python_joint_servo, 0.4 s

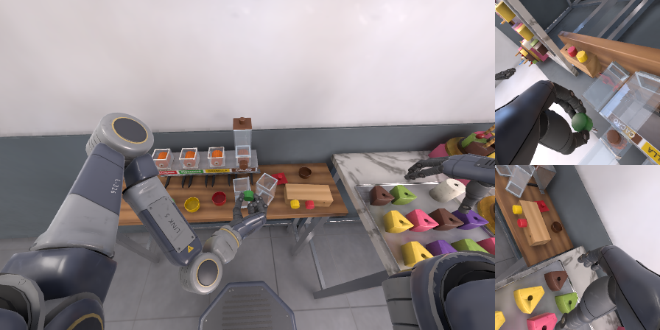R joints 104 67 -49 102 91 -99 -42, 321 -486 1053, 9 -15 -99, 87 50 0, 96, tips 15 -12 123, 21 106 124, 4 106 125, -13 107 122, -28 104 102. L joints 3 88 -139 131 -17 -91 23, 374 -20 960, 100 -1 -10, 4 94 34, 23, tips 14 -27 124, 25 -64 126, 6 -65 125, -10 -43 56, -22 -42 51. Torso joints 561. Base. Camera 110 -6 1420, 65 -3 -76, -4 -100 0
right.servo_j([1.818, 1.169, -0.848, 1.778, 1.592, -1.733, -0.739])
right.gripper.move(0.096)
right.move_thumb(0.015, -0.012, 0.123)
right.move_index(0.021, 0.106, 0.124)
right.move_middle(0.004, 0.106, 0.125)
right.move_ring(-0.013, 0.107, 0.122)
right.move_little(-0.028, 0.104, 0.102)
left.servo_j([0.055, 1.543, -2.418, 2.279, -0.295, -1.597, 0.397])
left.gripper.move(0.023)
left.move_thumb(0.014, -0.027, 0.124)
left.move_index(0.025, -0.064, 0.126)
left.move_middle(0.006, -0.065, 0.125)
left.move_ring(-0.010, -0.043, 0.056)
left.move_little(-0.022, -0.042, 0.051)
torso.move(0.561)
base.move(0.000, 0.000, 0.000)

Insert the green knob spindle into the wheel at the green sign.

right.servo_j([1.818, 1.169, -0.847, 1.776, 1.592, -1.734, -0.741])
left.servo_j([0.590, 1.593, -2.556, 2.358, -0.664, -1.275, 0.381])
left.gripper.move(0.008)
left.move_thumb(0.017, -0.047, 0.118)
left.move_index(0.022, -0.052, 0.122)
left.move_middle(0.006, -0.057, 0.122)
left.move_ring(-0.011, -0.043, 0.056)
left.move_little(-0.021, -0.041, 0.051)
